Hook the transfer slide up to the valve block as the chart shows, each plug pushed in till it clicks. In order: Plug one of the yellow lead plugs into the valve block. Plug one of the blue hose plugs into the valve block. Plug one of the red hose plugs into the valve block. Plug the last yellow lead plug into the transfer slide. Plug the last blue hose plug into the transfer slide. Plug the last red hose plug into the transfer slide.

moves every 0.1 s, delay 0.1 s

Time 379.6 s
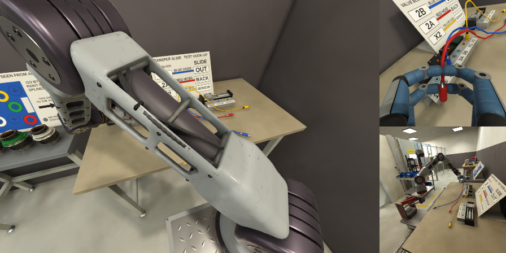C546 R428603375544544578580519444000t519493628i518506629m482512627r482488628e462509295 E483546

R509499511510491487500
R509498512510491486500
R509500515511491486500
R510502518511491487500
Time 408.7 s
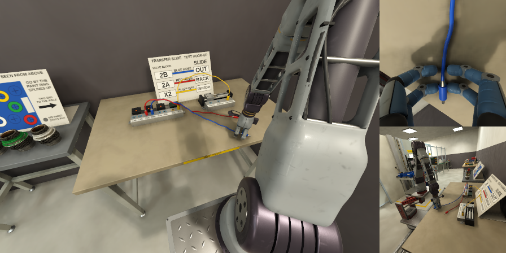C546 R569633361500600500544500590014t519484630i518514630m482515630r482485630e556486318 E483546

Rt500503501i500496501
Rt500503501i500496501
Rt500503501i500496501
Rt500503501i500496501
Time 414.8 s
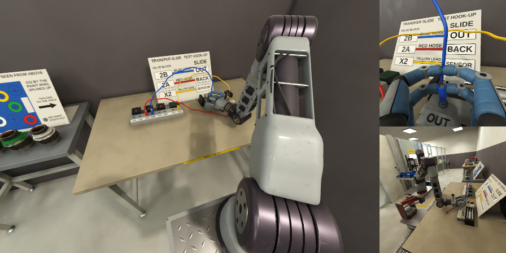C546 R532610425442498581581502558000t519493628i518507630m482511627r482487628e562519347 E483546

hold
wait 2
R500503500499500500500
R501504499
R501506499
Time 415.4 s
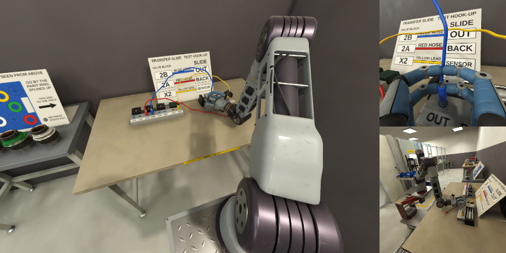C546 R532610425442499581581502558000t519493628i518507630m482511627r482487628e562520347 E483546

R500508499
R500508500
R500510500
R500512500
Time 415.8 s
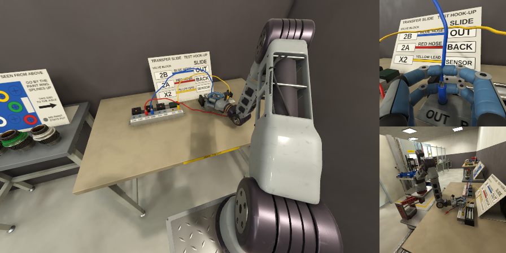C546 R532612425442499581581502558000t519493628i518507630m482511627r482486628e562521348 E483546

R500513499
hold
hold
R500506500
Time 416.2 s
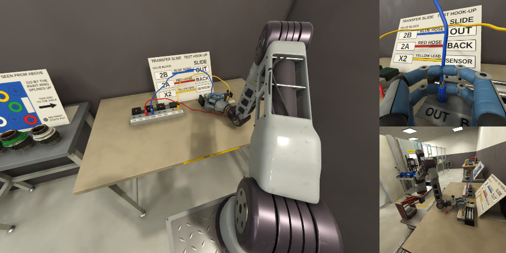C546 R532613425442499581581502558000t519493628i518507630m482511627r482486628e562522348 E483546

R500502500
R500500499
R500498500500500500500
R500498500
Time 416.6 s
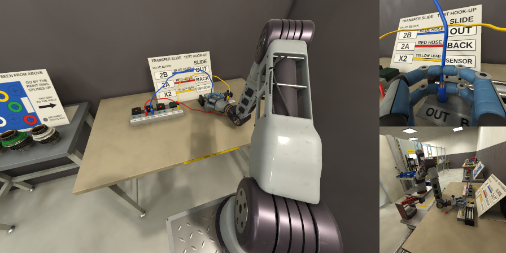C546 R532613425442500581581503558000t519493628i518507630m482511628r482487628e562521348 E483546

hold
R500498500
hold
Rm500471478
R500500500t500512491i500478482m500478486r500524485
R500501500t500498498i500497495m500495497r500507496
R500501500t499487502i500512501m500508503r500494502
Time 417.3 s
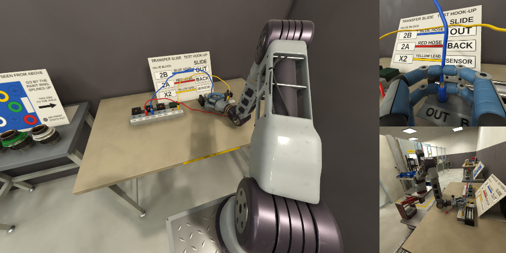C546 R532613425442499581581502558000t519493629i518507630m482511628r482486628e562521348 E483546

Rt499486502i500515501m500510503r500492502
Rt499486503i500516501m500511503r500492502
Rt500494501i500508501m500507501
Rt500499500i500502500m500502500r500498500
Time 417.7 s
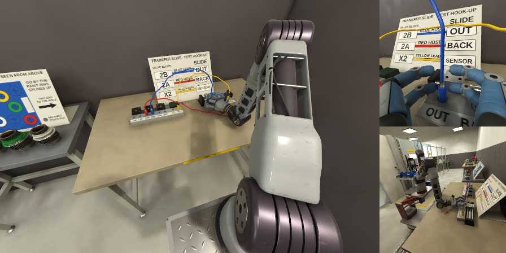C546 R532613425442499581581502558024t518479630i518519630m482519631r482480630e562521348 E483546

R501500498t500502500r500501500
R507499490r500501500
R515496481m500499500
R519491475497496500500
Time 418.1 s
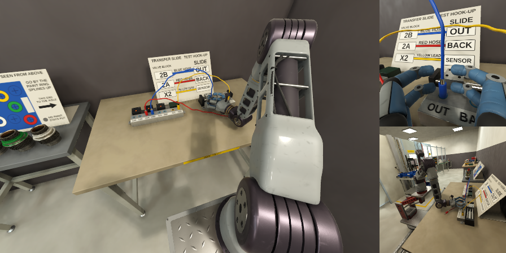C546 R534612422442500582581502558027t518479631i518522631m482522631r482479631e563521347 E483546

R518486475494491500500
R515483480492487499500
R510483486491485496500
R509485490491485494500
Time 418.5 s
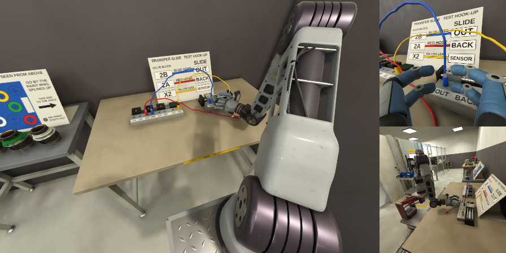C546 R541607412431507572573507568027t518479631i518521631m482521631r482479631e572513340 E483546

R510489491492485492500
R511493492492486490500
R510494492491487488500
R510496493491489487500
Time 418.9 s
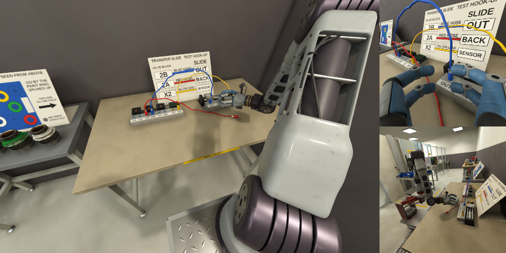C546 R545603408420524555558508581027t518479631i518521631m482521631r482479631e575505332 E483546

R510498494492490486500
R510499495493490485500
R509499495493491485500
R508500495493492484500
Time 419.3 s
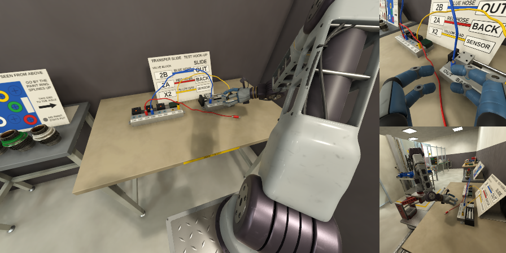C546 R549602405420547538546507588027t518479631i518521631m482521631r482479631e574499327 E483546

R508501495493493484500
R509502495493494483500
R509502495494494483500
R509502496494494483500
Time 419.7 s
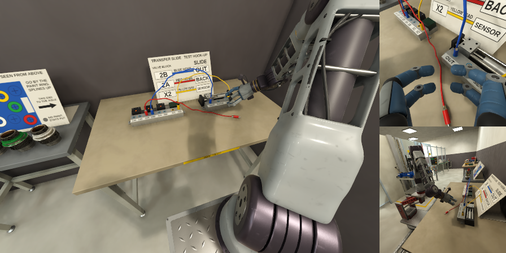C546 R553604402431568525539506592027t518479631i518521631m482521631r482479631e570495324 E483546

R509503496494495482500
R509504495495495482500
R510504494496495482500
R510505494496496482500
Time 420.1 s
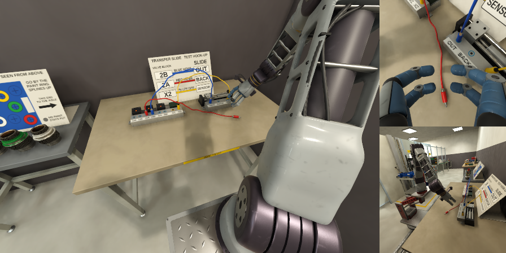C546 R558606399449585514533504594027t518479631i518521631m482521631r482479631e564491322 E483546

R511506494496496482500
R511509494496496482500
R511511494497496482500
R509515495497495482500
